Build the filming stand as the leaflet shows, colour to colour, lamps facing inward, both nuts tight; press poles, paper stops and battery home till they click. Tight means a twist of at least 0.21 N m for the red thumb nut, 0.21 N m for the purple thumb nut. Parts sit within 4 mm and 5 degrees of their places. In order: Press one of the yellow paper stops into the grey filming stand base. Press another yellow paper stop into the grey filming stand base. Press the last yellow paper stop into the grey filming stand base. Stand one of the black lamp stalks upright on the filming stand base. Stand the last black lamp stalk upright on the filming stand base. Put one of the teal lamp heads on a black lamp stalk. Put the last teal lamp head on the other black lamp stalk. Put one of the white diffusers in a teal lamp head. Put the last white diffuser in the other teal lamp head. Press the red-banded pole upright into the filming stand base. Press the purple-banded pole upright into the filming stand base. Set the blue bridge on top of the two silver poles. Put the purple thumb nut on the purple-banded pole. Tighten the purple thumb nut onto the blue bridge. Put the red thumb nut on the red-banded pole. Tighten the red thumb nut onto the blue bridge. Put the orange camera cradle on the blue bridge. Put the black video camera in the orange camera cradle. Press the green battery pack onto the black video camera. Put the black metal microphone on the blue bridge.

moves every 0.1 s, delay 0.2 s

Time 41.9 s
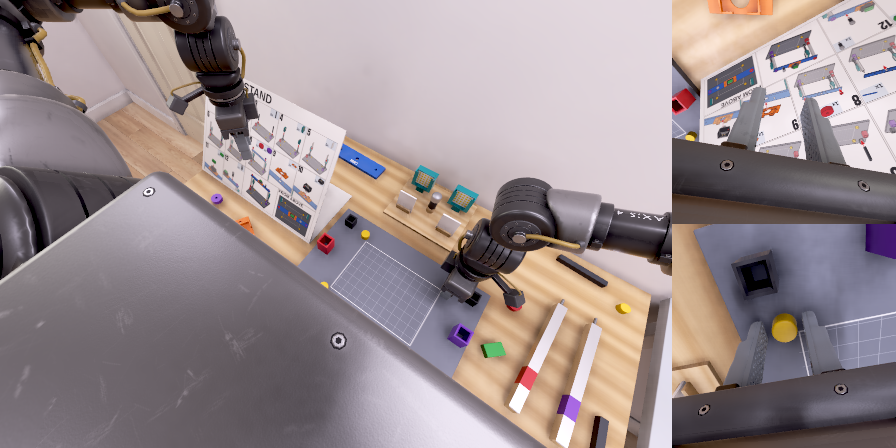C559 R565658301500600500439500420034e611560275 L452612365500600500478500597034e395533351

R502484500
R509479499500502500500
R519477498499504500500
R535481496499506500500e524481481
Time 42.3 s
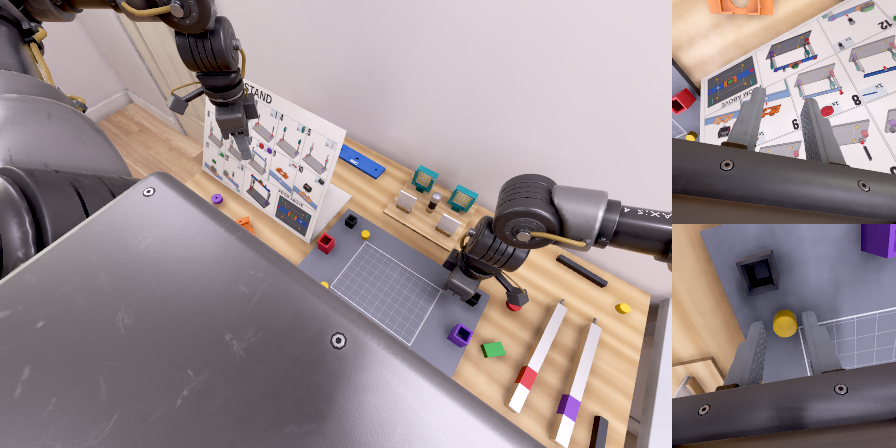C559 R565653301500600500439500421034e613557274 L452612365500600500478500597034e395533351

R548486495500507501500e531483473 Le500499500
R557492494500508500500
R559495493500509500500
R560495494500509500500
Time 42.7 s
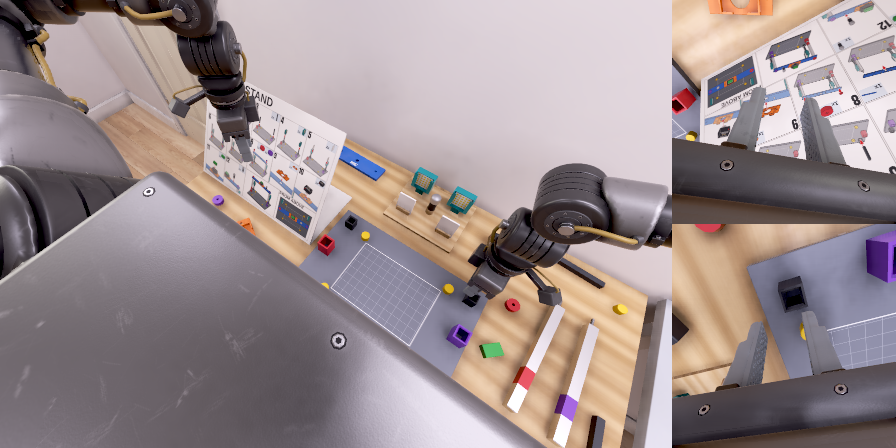C559 R578648300500600500434500425034e621552267 L452614365500600500478500597034e395533352

R559498493500509500500
R560499493500509500500
R560499493500509500500e518496471
R561500494500509500500e516495475
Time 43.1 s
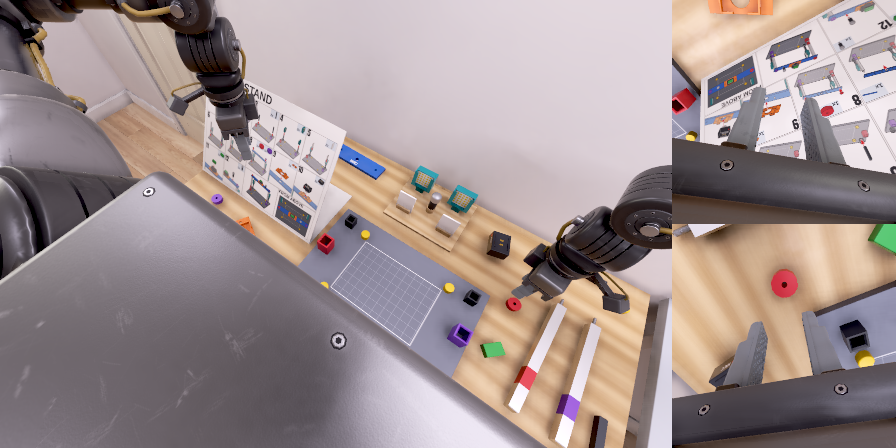C559 R605645297500600500424499435034e635549250 L452612365500600500478500597034e395533352

R560501494500509499500e512496480
R560502494500509499500
R560503493500509499500
R560505493501509500500
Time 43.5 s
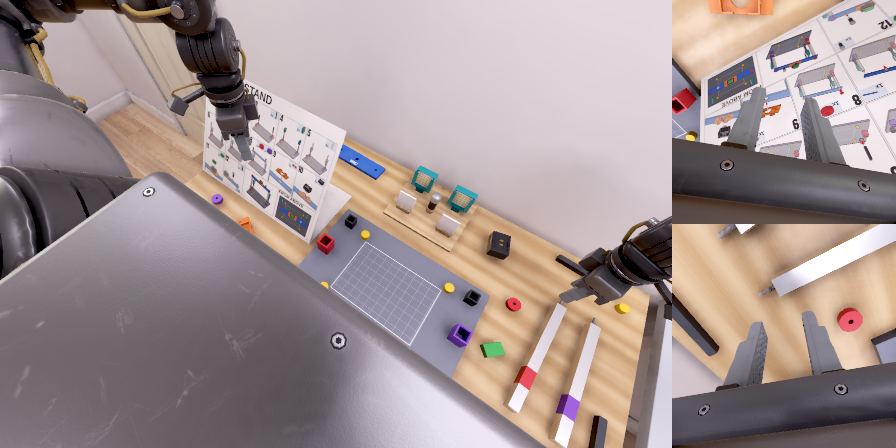C559 R629645295500600499416499445034e640548241 L452613365500600500478500597034e395533352

R557507494501508500500
R550510495500507499500
R539512496500506499500
R526512498500505499500
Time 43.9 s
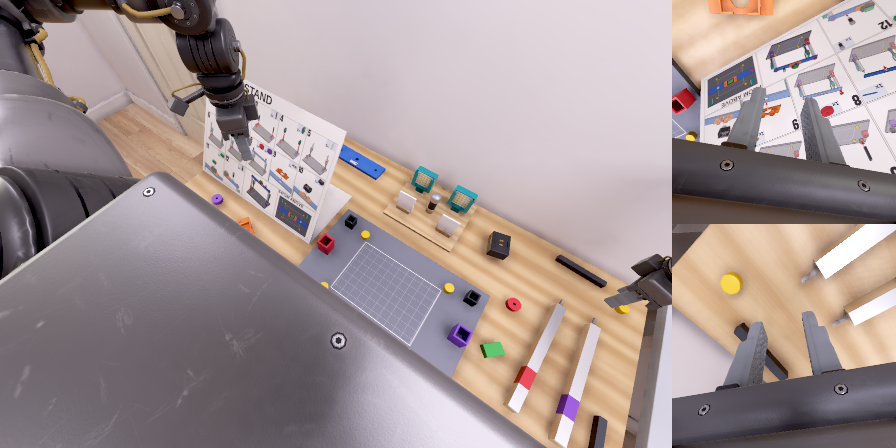C559 R653648292499600500410499456034e641551239 L452613365500600500478500597034e395533352

R515512498
R506507499500501499500
R502503499
R500500500
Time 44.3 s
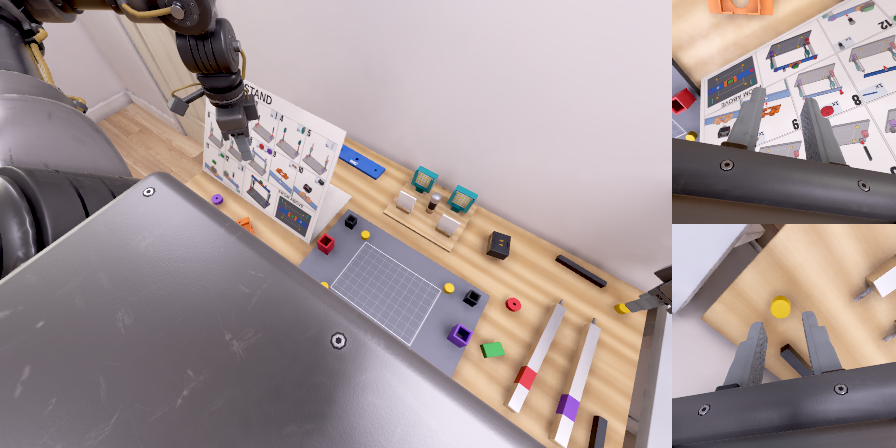C559 R662652291500600500408500461034e640554241 L452613365500600500478500597034e395533351

hold
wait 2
R500506500
R500513500
R500519500
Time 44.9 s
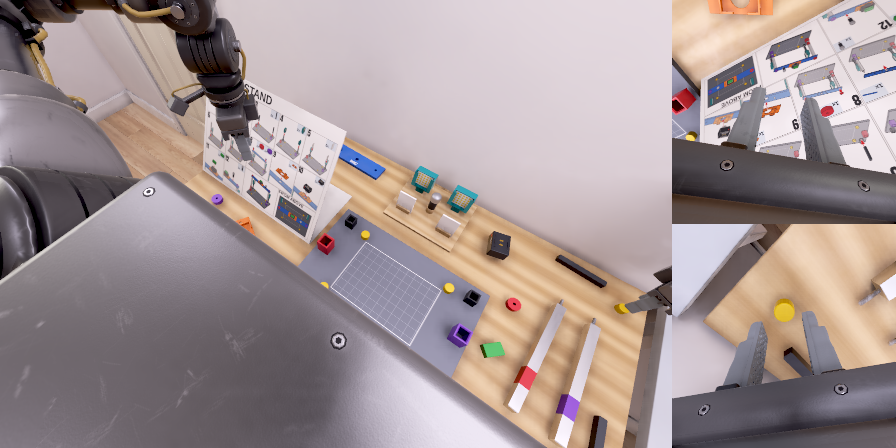C559 R663653291500600500408500461034e640555241 L452613365500600500478500597034e395533352

R500520500
R499518500
R500512500500500500466
hold
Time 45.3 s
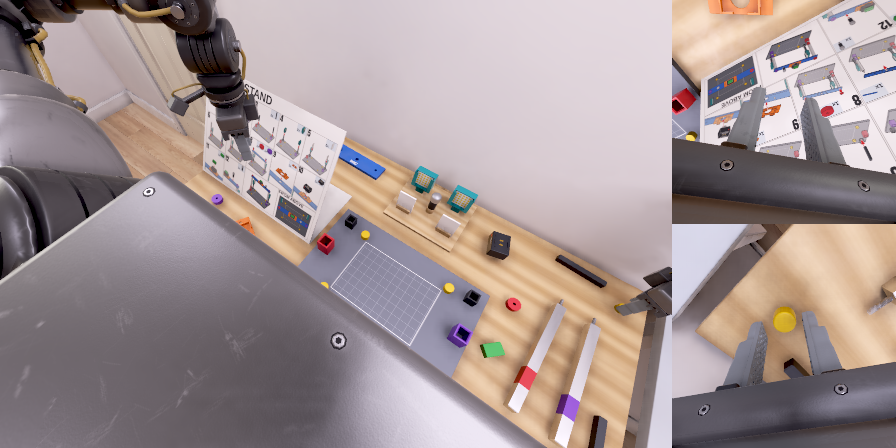C559 R663659291500600500408500461034e639560242 L452613365500600500478500597034e395533352

hold
hold
hold
hold
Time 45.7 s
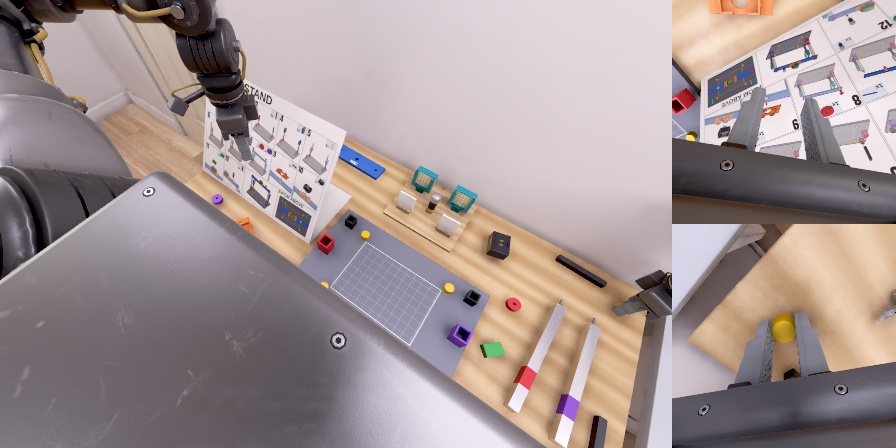C559 R663663291500600500408500461021e638562243 L452613365500600500478500597034e395533352

R500492500
R499484499500499500500e504485495
R496472496500496500500e508475489
R490465492500493500500e511470482
R478465487500490501500e513470476
R466472482500489501500
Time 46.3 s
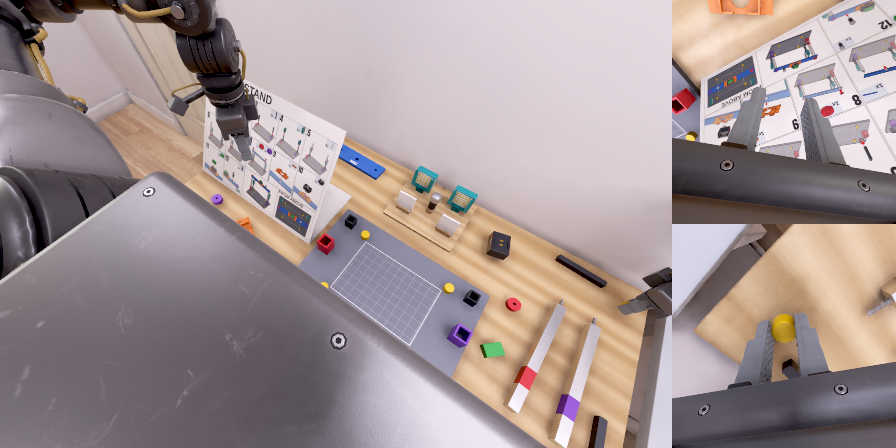C559 R662655290500600500409500458021e641553239 L452613365500600500478500597034e395533351

R456482478500488500500
R449492476500488500500
R445498474499487501500
R444500475499487501500e504497488
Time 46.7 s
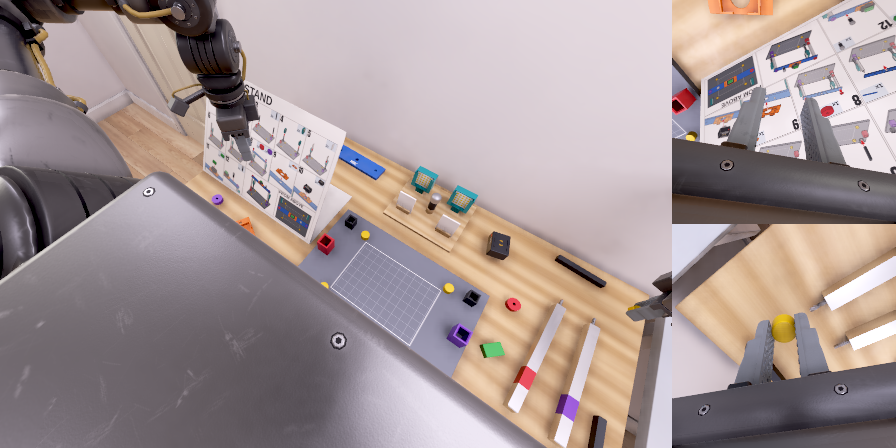C559 R648645283501600501417501444021e646546227 L452613365500600500478500597034e395533352

R444500477500487501500e501499495
R443501479500487501500e499500503
R443500482499487501500
R442501484499487501500
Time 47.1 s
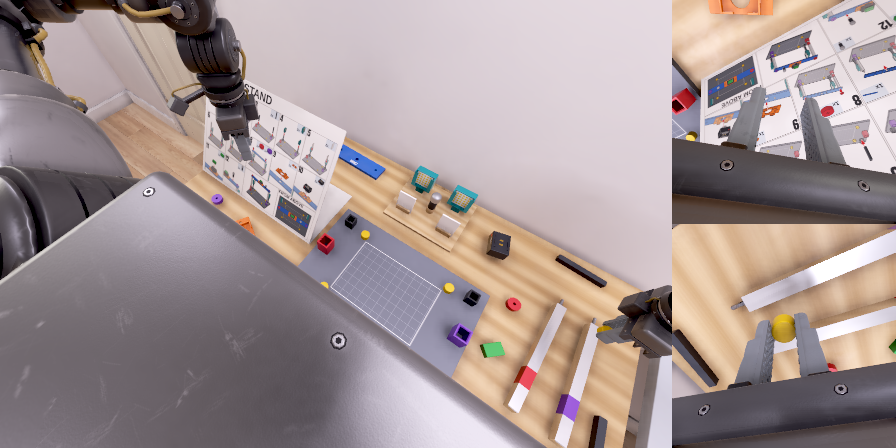C559 R628644274501600500427501432021e647545224 L452612365500600500478500597034e395533352

R441501487500487500500
R441500491500487500500
R440500494500487500500e478504549 Le501500500
R440500497499487501500e471504555
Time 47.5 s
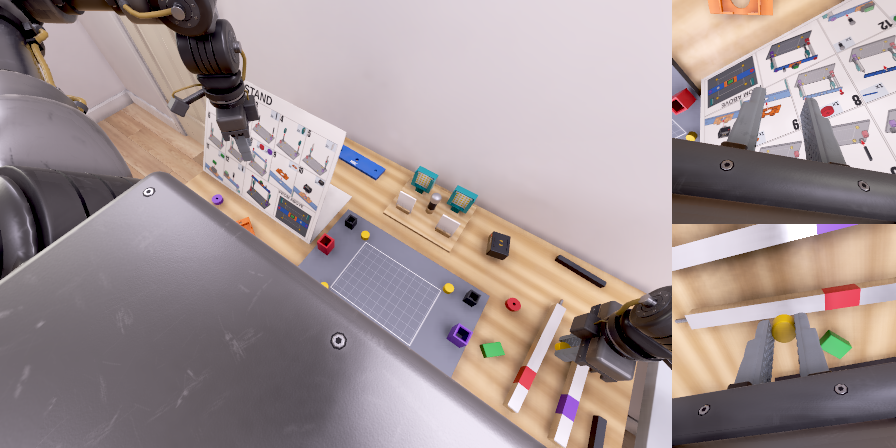C559 R601645267501600501442501418021e643548236 L452613365500600500478500597034e395533352

R439500499499487501500e463505559
R439500501500487501500
R440500502500487500500
R440500504500488500500e440499559
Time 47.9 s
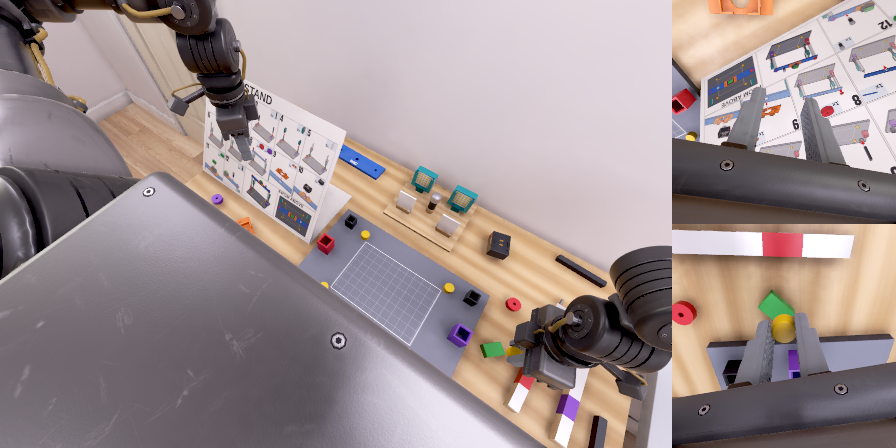C559 R577644266500600500458500409021e629549259 L452613365500600500478500597034e395533352

R440501504500488500500e432493556
R443503503500488500500e434498545
R452510501500489500500e445510532
R464515500500491501500
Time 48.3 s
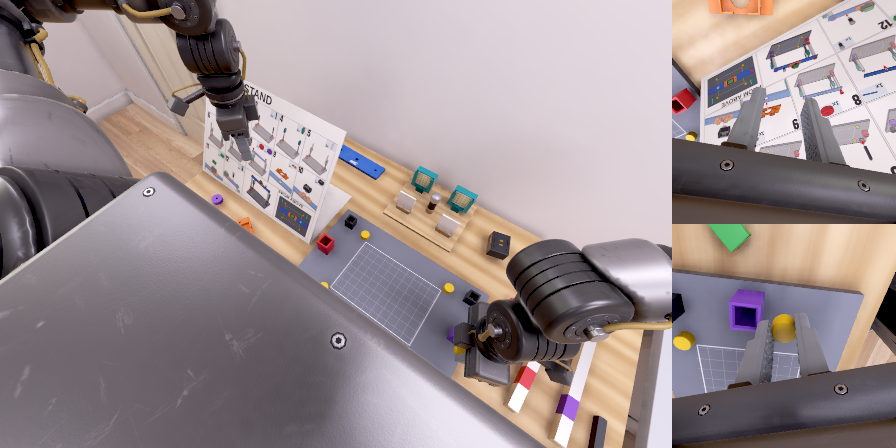C559 R556645267500600500472500404021e609549277 L452613365500600500478500597034e395533352

R478517500500493501500
R489514500500495500500
R496508500
R499503500
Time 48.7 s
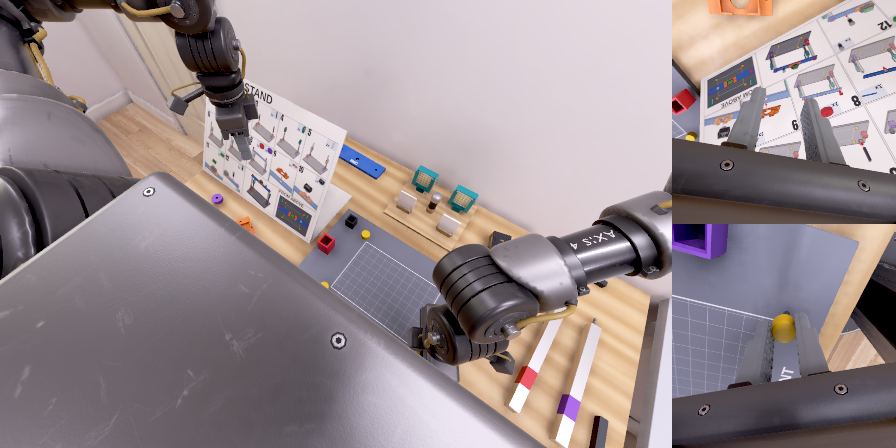C559 R540650268500600500486500401021e591555287 L452612365500600500478500597034e395533352

hold
hold
hold
R500501500
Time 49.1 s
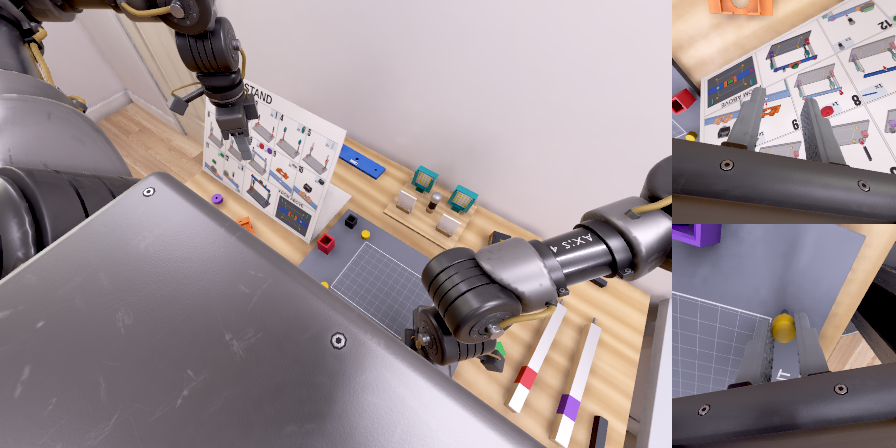C559 R539651268500600500488500401021e590556287 L452612365500600500478500597034e395533351

R500504500
R500506500
R500506499
R500506499
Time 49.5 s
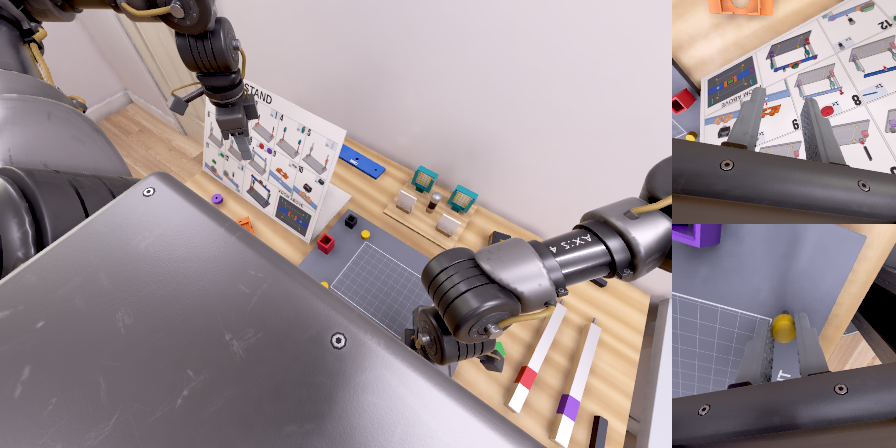C559 R539652268500600500487500401021e590557287 L452612365500600500478500597034e395533352

R500506499
R501506500
R501506500
R500506500
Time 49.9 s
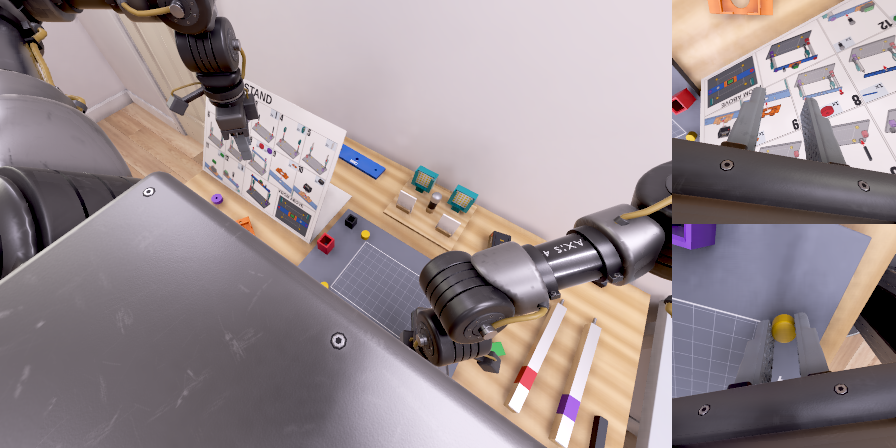C559 R539655268500600500488500401021e590560287 L452612365500600500478500597034e395533352

R500506500
R500506500
R500506500
R500506500
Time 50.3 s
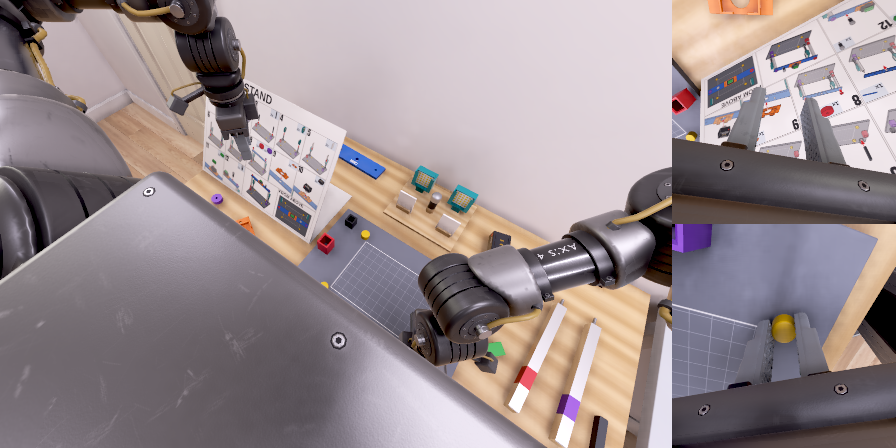C559 R539657268500600500488500401021e591562286 L452612365500600500478500597034e395533352

R500508500
R500510500
R500510500500500501500
hold
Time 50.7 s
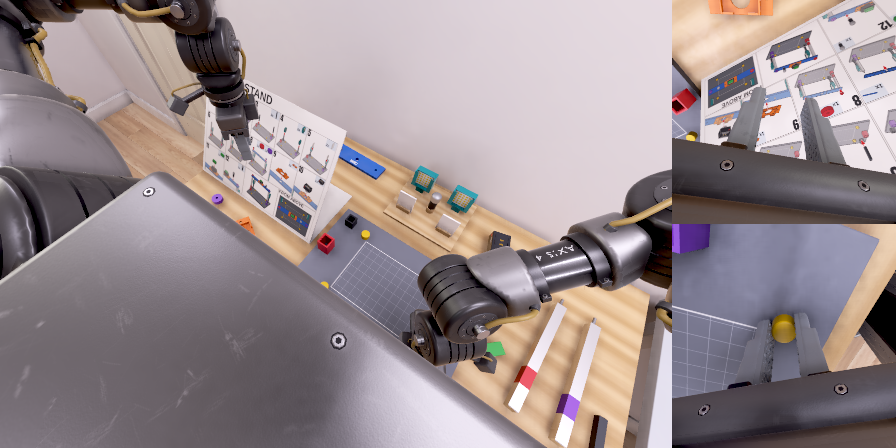C559 R540658268501600500488500401021e591563286 L452612365500600500478500597034e395533352

hold
R500504500
R500500500500500500513
hold
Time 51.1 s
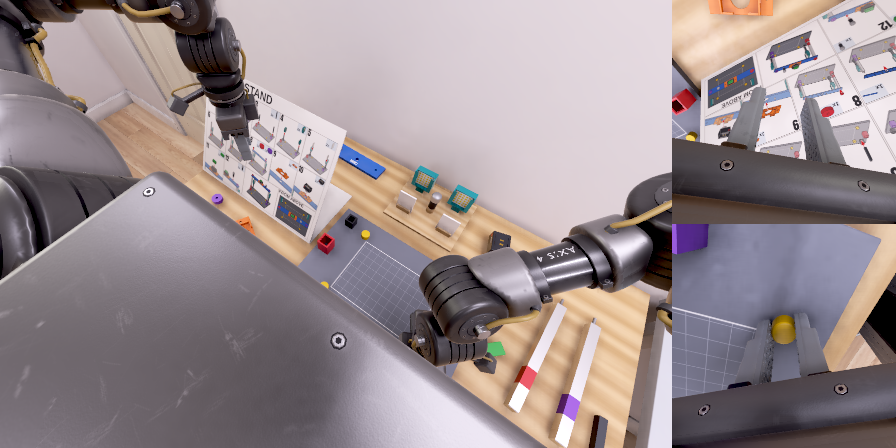C559 R539658268500600500488500401020e592563286 L452612365500600500478500597034e395533352

R500499500
hold
R500498500
R500493500
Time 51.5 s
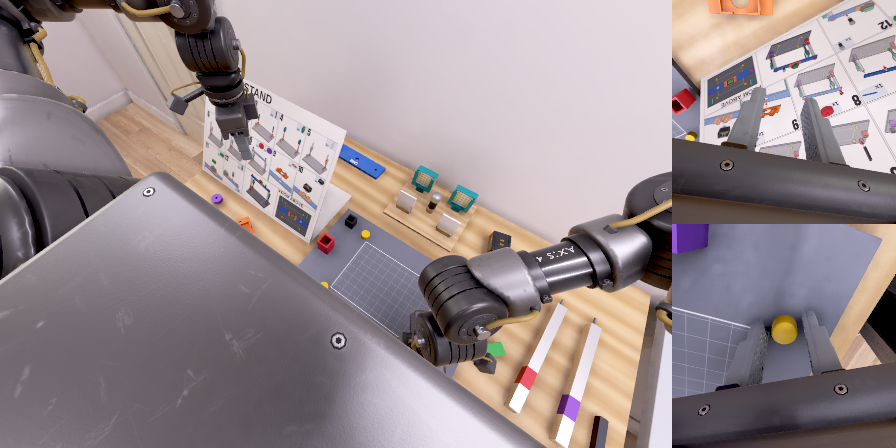C559 R539658268500600500488500401034e591563286 L452612365500600500478500597034e395533351

R501487500
R507485497500498500500
R514487494500495500500
R526492489500490500500
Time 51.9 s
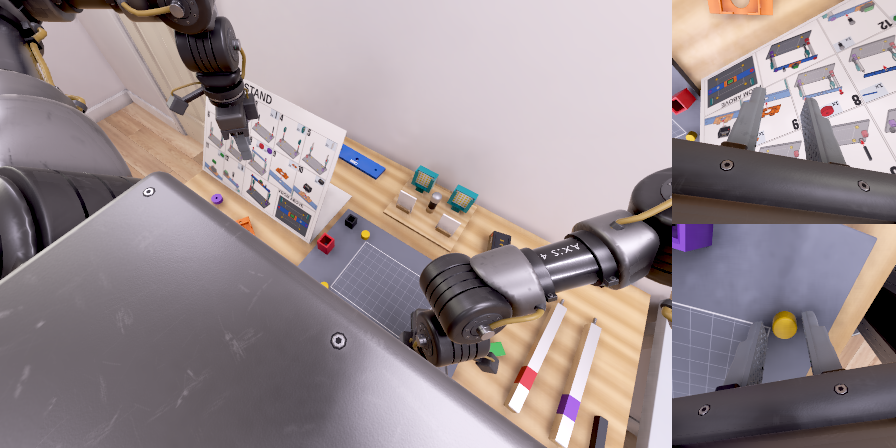C559 R539655267500600500488500401034e592559286 L452612365500600500478500597034e395533351

R536496485500486500494
R545498482500483500500
R549499480500482500500e554497465
R551499479500481500500e557495457
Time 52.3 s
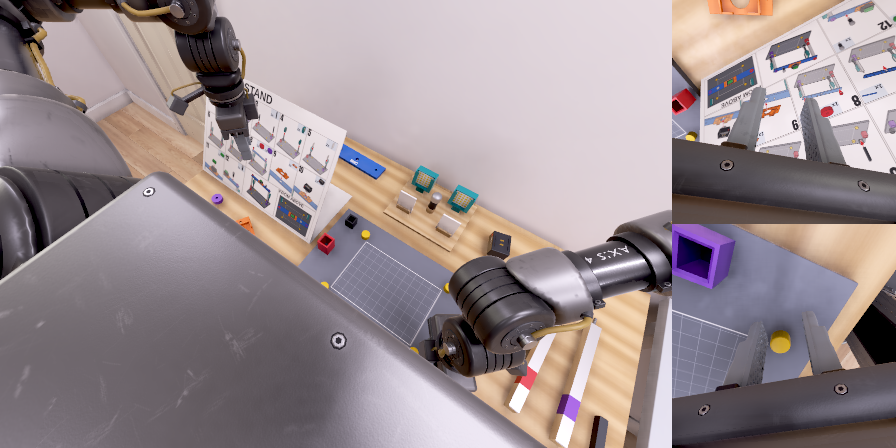C559 R549652264500600500500500400034e601557282 L452612365500600500478500597034e395533351

R552500479500480500500
R552500479500480500500
R552500479500480500500
R552500478500480499500
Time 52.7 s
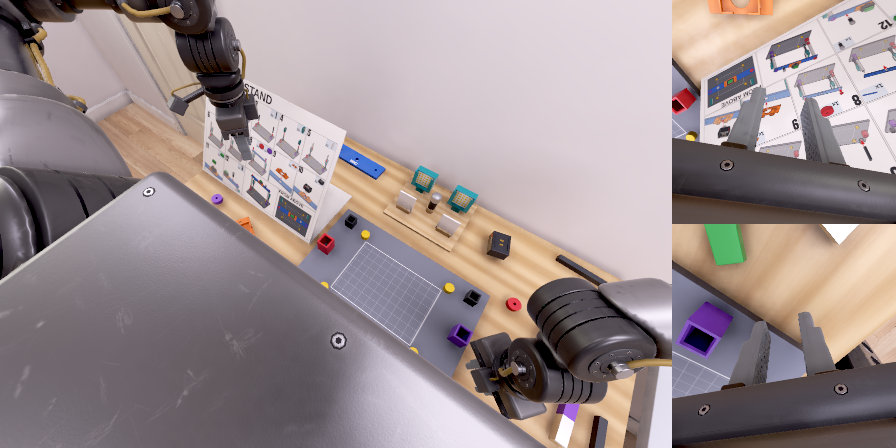C559 R569651256499600500526500404028e624556264 L452612365500600500478500597034e395533351

R551500479500481499500
R551500479500480500500
R551500479500480500500e522490421
R550501479500480500500e513491427
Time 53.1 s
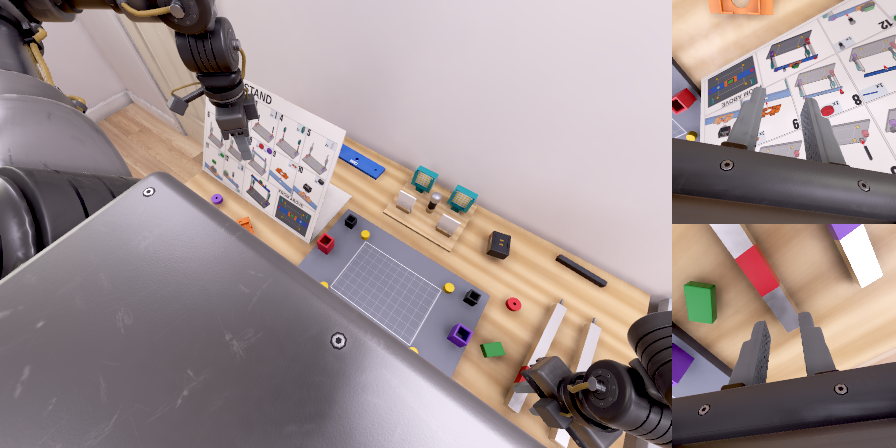C559 R590651247500600500551500414028e643555235 L452612365500600500478500597034e395533352

R548501480500481500500e508499428
R542501483500484500500e503503439
R535501485500486499500
R525501490500490499500
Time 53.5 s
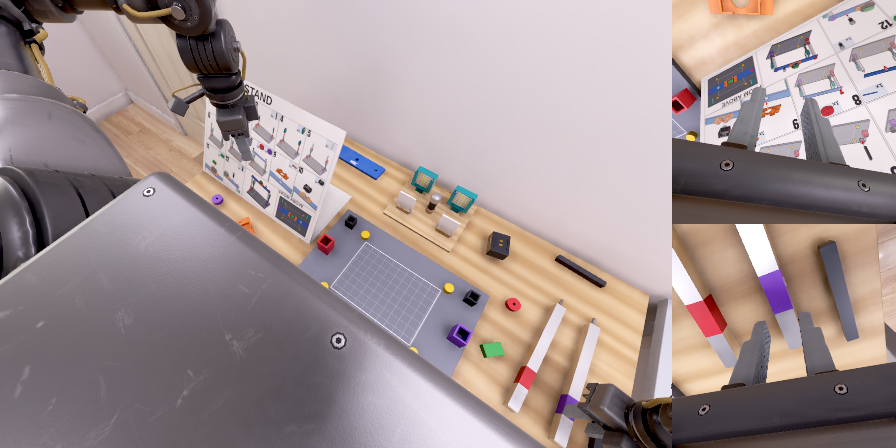C559 R612652238499600500574501433028e650553197 L452613365500600500478500597034e395533352

R516501494500494499500
R508500498500497500500
hold
hold
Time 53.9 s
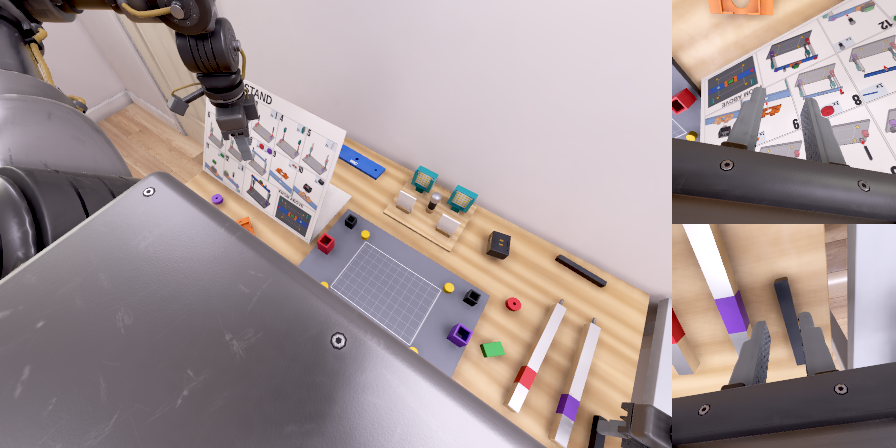C559 R621652234500600500582500442028e650553189 L452612365500600500478500597034e395533352

hold
hold
hold
R499501500
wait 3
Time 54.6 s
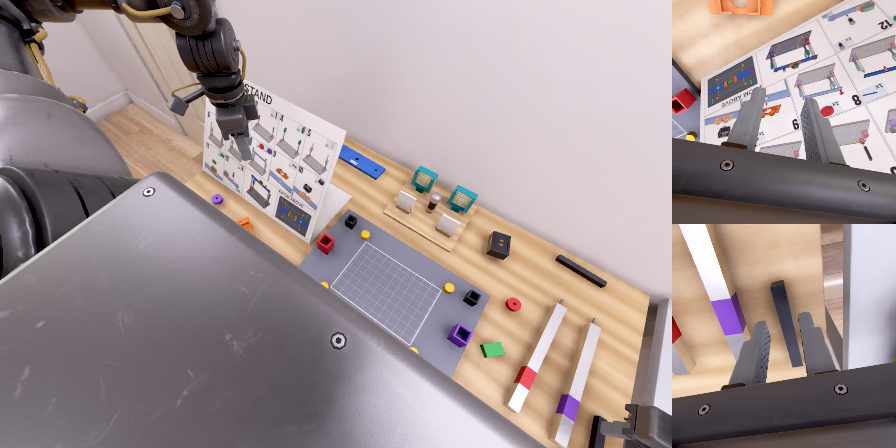C559 R622652234500600500582500443028e650553189 L452612365500600500478500597034e395533352

R500506500
R500513500
R500520500
R500522500
R500519500
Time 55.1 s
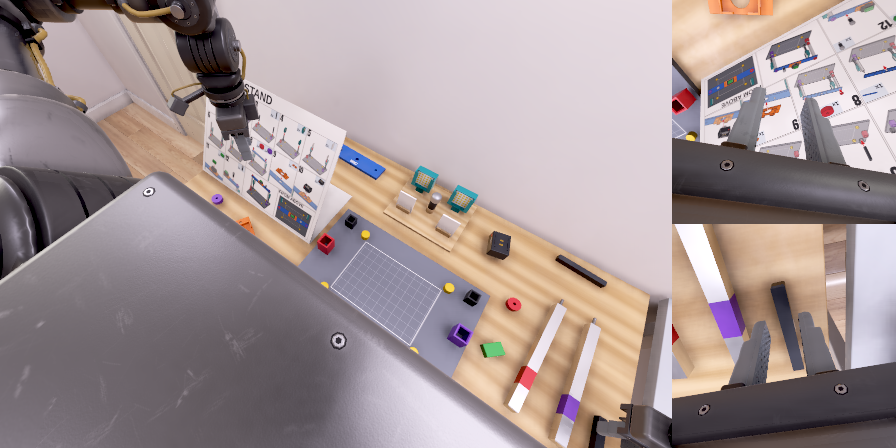C559 R622655234500600500582500443028e650554190 L452612365500600500478500597034e395533352

R500512500500500499472
R500505500
hold
hold
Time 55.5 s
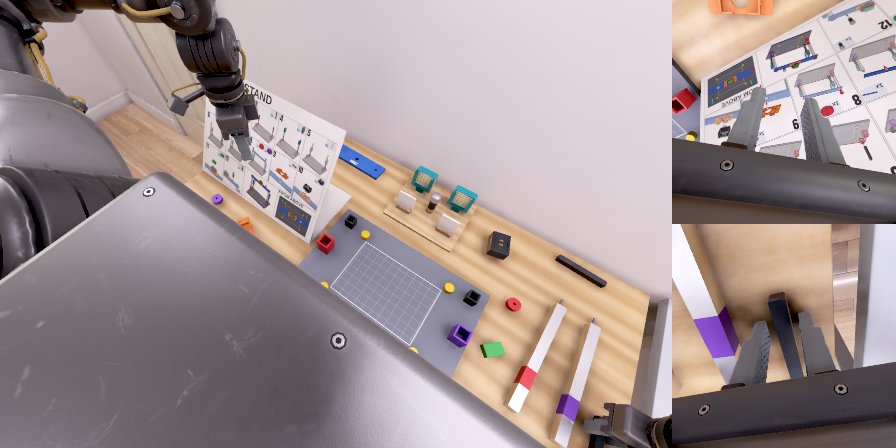C559 R621663234500600500582500443022e649559192 L452612365500600500478500597034e395533352

hold
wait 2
R499493500
R498486502501499500500
R495478509505497501500
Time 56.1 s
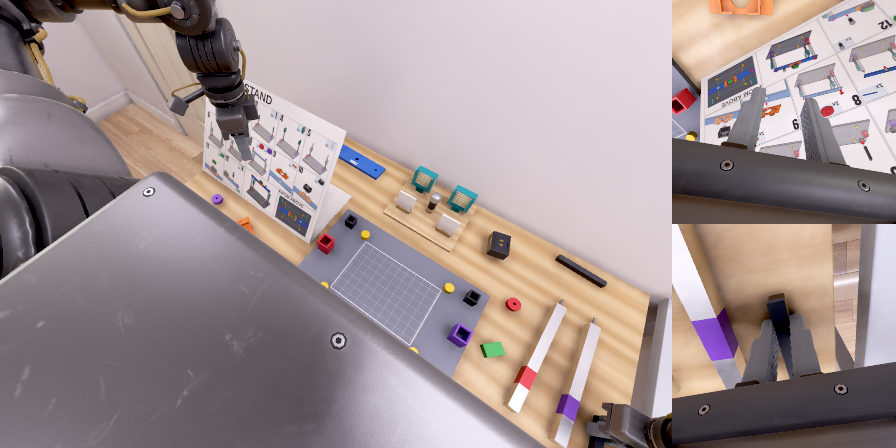C559 R622663234500600500582500443013e649559192 L452612365500600500478500597034e395533352

R489474517509494502500
R481473528513491503500
R476476538515489503500e501492503
R472480545516489503500
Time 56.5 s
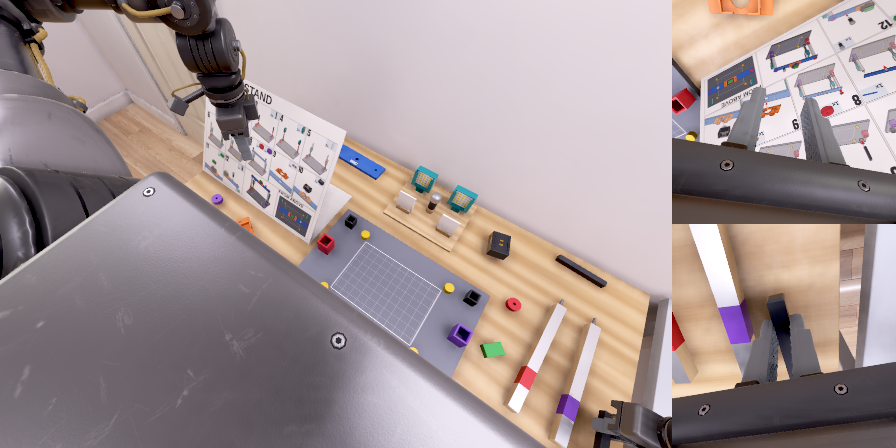C559 R619655237499600506585504447013e649555188 L452612365500600500478500597034e395533352

R471482549516488503500
R470484549517488503500
R470485549517489503500
R469487549517489503500
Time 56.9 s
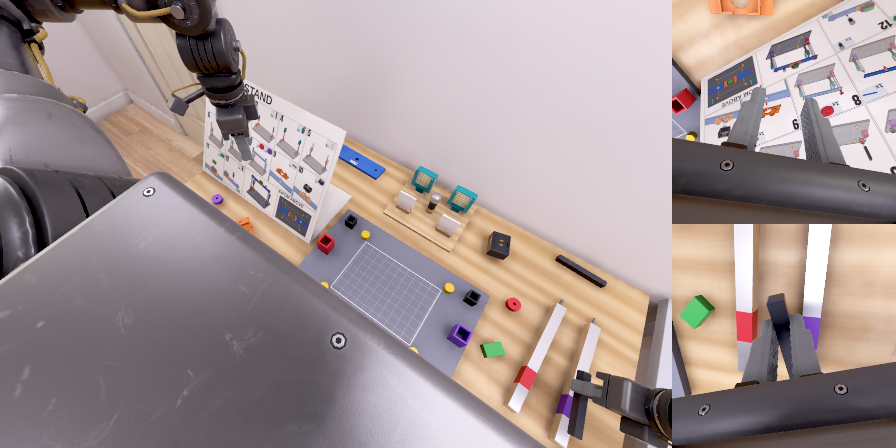C559 R609646254493596526591517463013e650554192 L452613365500600500478500597034e395533352

R469488549517489503500e499513520
R468489548517489503500e498514521
R467489546517489503500
R465489545517488503500
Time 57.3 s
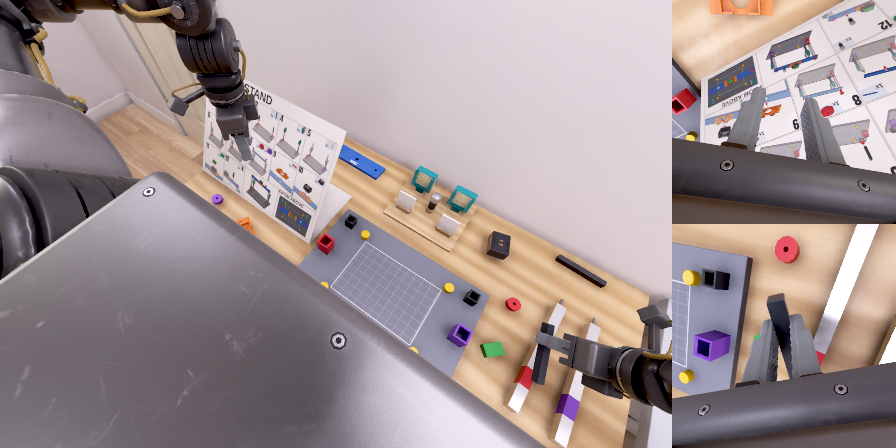C559 R596641274484587546595527483013e650558201 L452612365500600500478500597034e395533352

R464489544517488503500
R462490542517489503500
R461491540517489503500e490526524
R459491539517489503500
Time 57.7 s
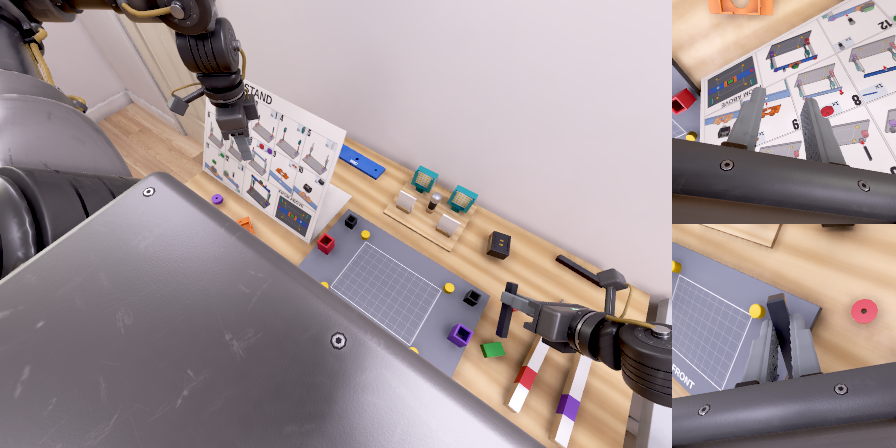C559 R581635295470572562594532508013e647569212 L452612365500600500478500597034e395533352

R458490537517488503500
R456491535517489503500
R455491534517489503500
R453492532517489503500e478529530
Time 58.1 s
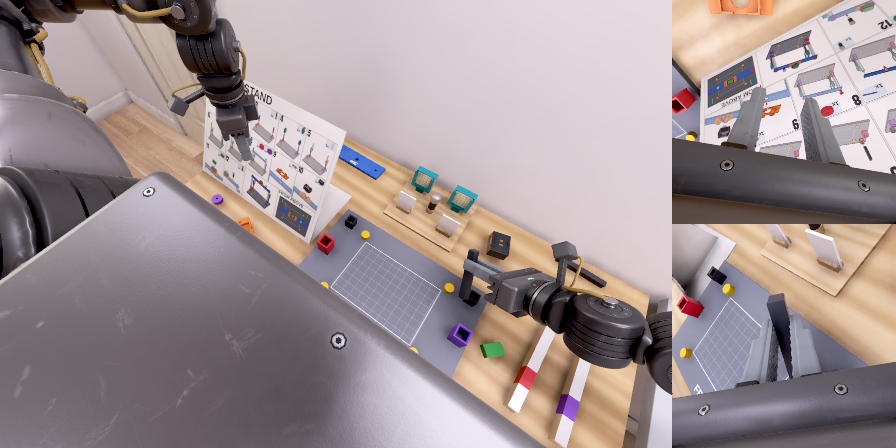C559 R564632310457555571590531531013e642580223 L452613365500600500478500597034e395533352

R453492531517488503500
R452493530517488503500
R451493529516489503500
R451494529516489503500
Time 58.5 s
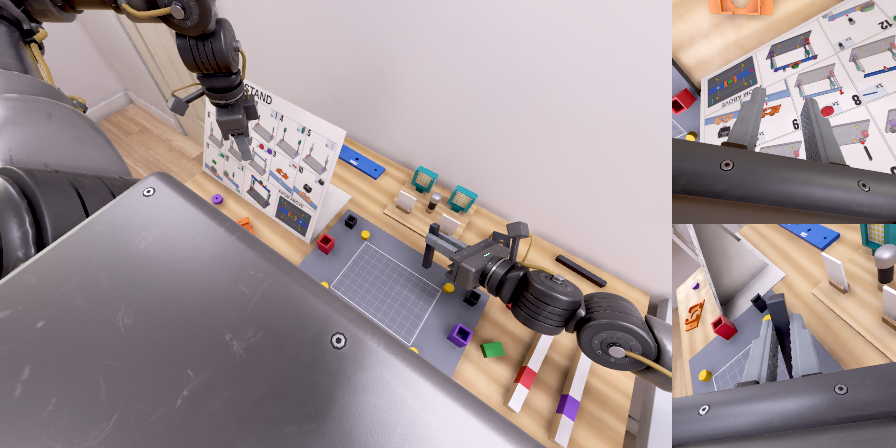C559 R548628322445538574583526549013e635588232 L452612365500600500478500597034e395533352

R452495529517489502500
R452497528517489502500
R454499527516489503500e461515533
R462504523514490503500
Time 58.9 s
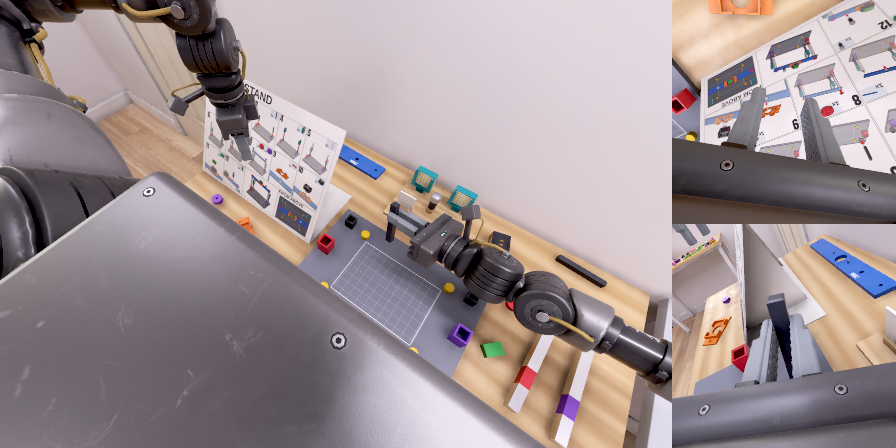C559 R528626334432519571573516566013e622598245 L452612365500600500478500597034e395533352

R471507518511492502500
R481508512508495501500
R489506508505497500500
R495504503503498500500
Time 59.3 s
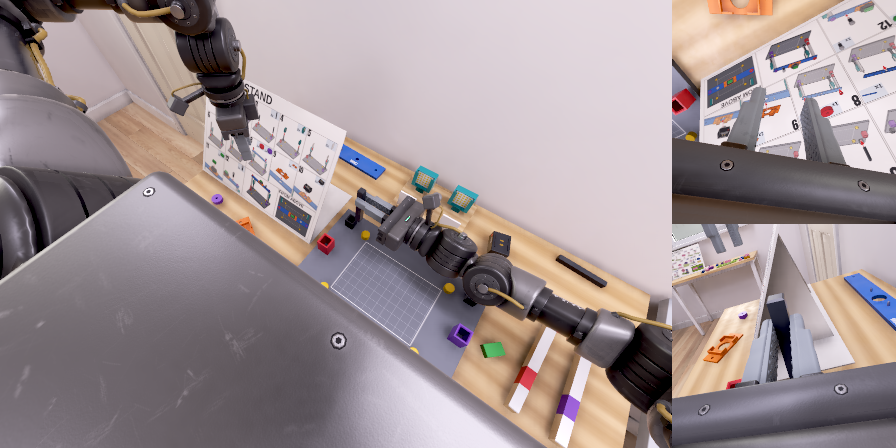C559 R512626344422503563563504578013e608604256 L452613365500600500478500597034e395533351

R498501501
hold
hold
hold
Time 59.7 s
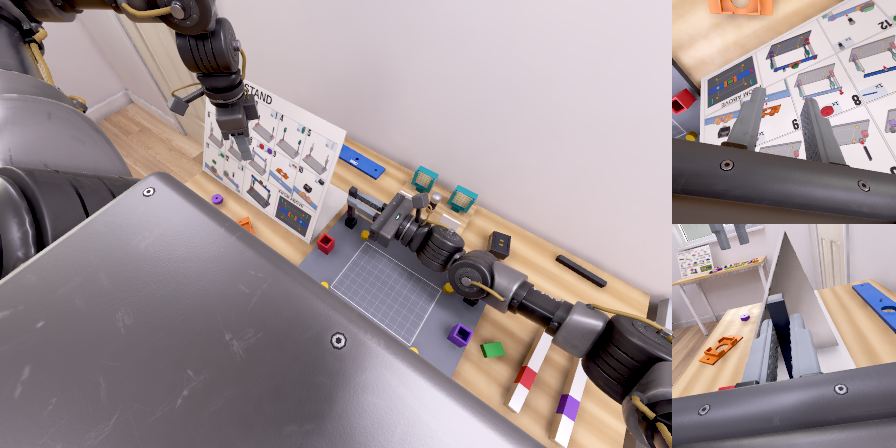C559 R509628346420500560560500580013e603605258 L452612365500600500478500597034e395533352

hold
hold
R501500500
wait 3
R500501499
R500503499
R500506499499500500500
R500506500
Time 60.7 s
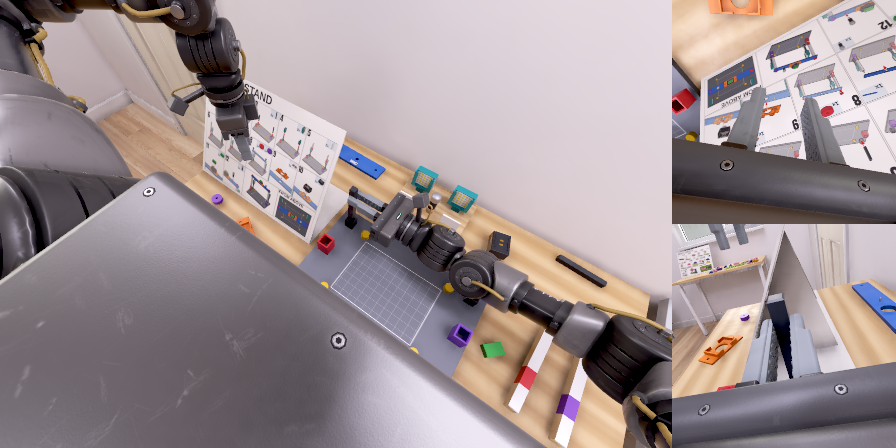C559 R509628346420500560560500580013e603606258 L452612365500600500478500597034e395533352

R500506500
R501506500
R501506500
R500506500
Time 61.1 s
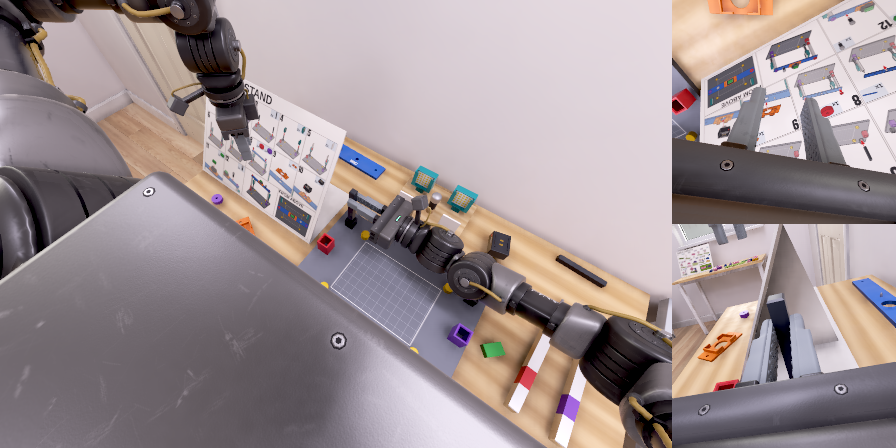C559 R509631346420501560560500580013e603606258 L452612365500600500478500597034e395533352

R500506499
R500507500
R500506500
R500506500
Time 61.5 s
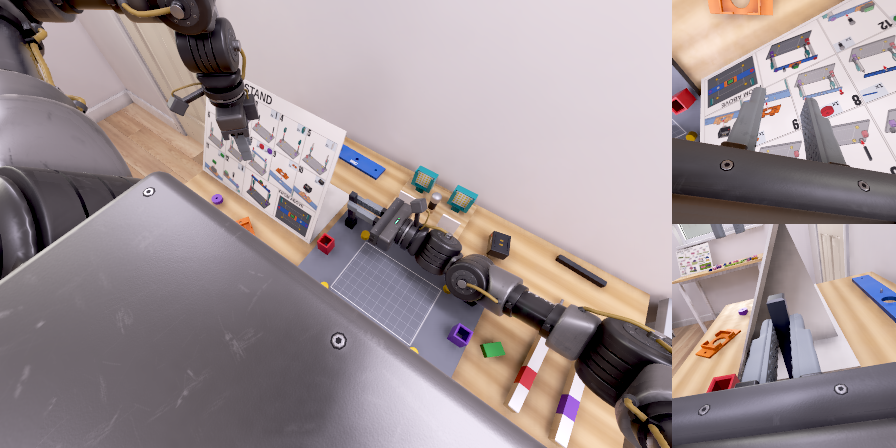C559 R509633346420500560560500580013e602607258 L452612365500600500478500597034e395533352

R500506500
R500506500
R500505500
R500506500
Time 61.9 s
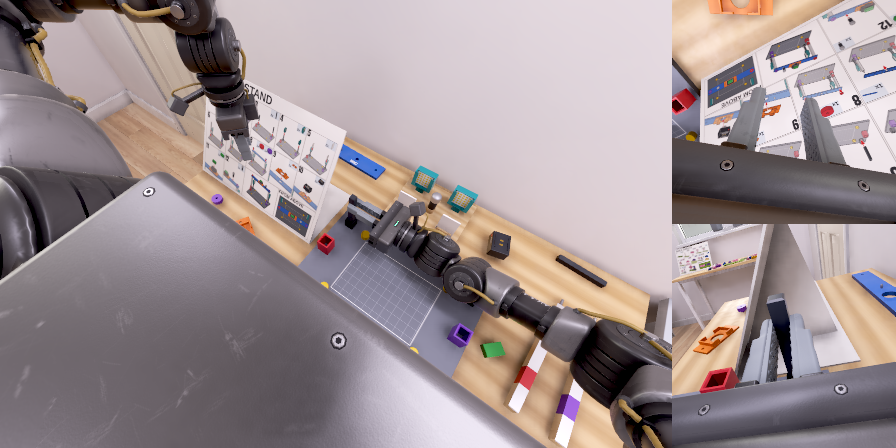C559 R509636346420501560560500580013e600609257 L452612365500600500478500597034e395533352

R500505500
R500505500
hold
hold
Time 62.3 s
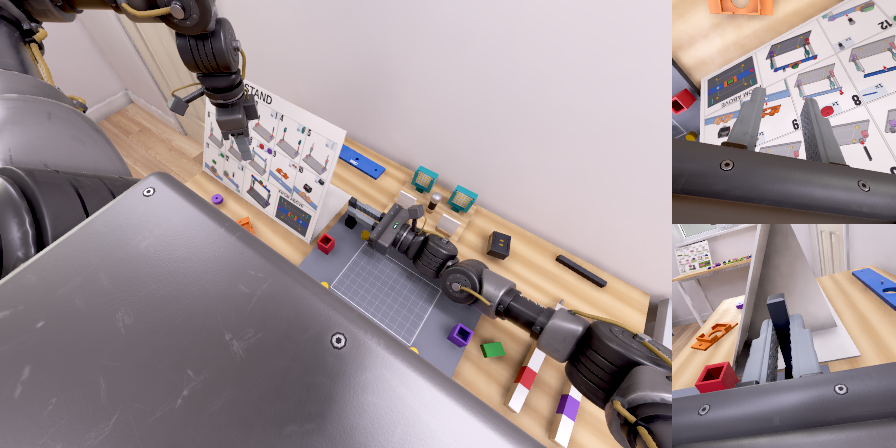C559 R509638346420501560560500580013e599610257 L452612365500600500478500597034e395533352

R500502500
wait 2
R500501500500500500515
R501500499
R506500495
